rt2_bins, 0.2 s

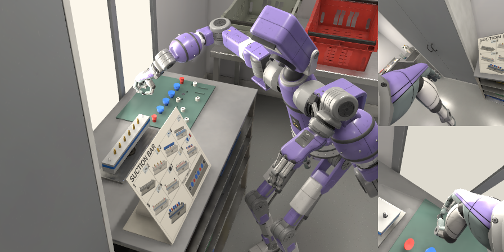R 434 -568 908, 0 0 -100, 62 -78 0, 4, tips 18 33 106, 19 60 108, 7 45 64, -10 43 57. L 434 388 1221, 0 0 -100, -100 0 0, 96, tips 15 12 123, 21 -106 124, 4 -106 125, -13 -107 122. Base. Camera 1072 984 2033, -38 -69 -62, -87 49 0

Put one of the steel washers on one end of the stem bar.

0 146 159 133 127 128 130 255 128 128 128 128 128 128 128 128 128 128 128 128 128 128 128 128 128 128 0 128 128 128 128 128 128 128 128 128 128 128 128 128 128 128
